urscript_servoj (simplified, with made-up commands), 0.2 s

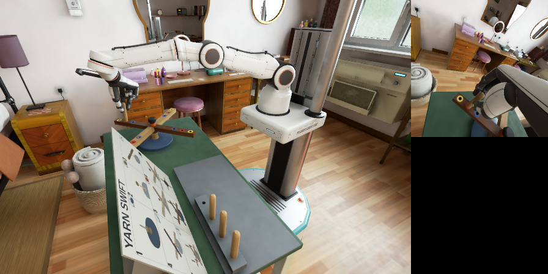R joints 19 67 30 -78 116 76, 711 -388 173, 4 -10 -99, -66 -75 5, 11, tips 22 52 175, 35 84 178, 9 84 178, -14 60 80, -32 59 72. Torso joints 538. Base. Camera 882 619 577, -47 -71 -53, -84 55 0
servoj([0.3342, 1.1633, 0.5228, -1.3550, 2.0267, 1.3232])
rq_move(234)
set_thumb([0.022, 0.052, 0.175])
set_index([0.035, 0.084, 0.178])
set_middle([0.009, 0.084, 0.178])
set_ring([-0.014, 0.060, 0.080])
set_little([-0.032, 0.059, 0.072])
set_torso([0.538])
set_base([0.000, 0.000, 0.0000])

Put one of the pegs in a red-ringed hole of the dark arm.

servoj([0.3355, 1.0025, 0.7836, -1.2549, 1.7880, 1.4118])
rq_move(220)
set_thumb([0.022, 0.046, 0.175])
set_index([0.035, 0.090, 0.178])
set_middle([0.009, 0.090, 0.177])
set_ring([-0.014, 0.061, 0.081])
set_little([-0.031, 0.058, 0.074])
